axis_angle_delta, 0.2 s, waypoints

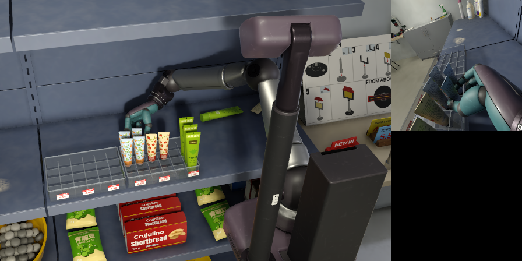R 480 346 920, -79 19 -59, 24 97 0, 12, tips 16 28 124, 16 64 125, 7 45 63, -10 43 56, -22 42 51. Base. Camera -769 577 1967, 74 -25 -62, -29 -96 4

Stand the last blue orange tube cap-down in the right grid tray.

position: 0.0 0.0 -0.1; gripper: 0.0; thumb: -0.1 0.0 0.0; index: 0.0 -0.1 0.0; middle: 0.0 0.0 0.0; ring: 0.0 -0.1 0.0; little: 0.1 0.0 0.0
base: 0.0 0.0 0.0
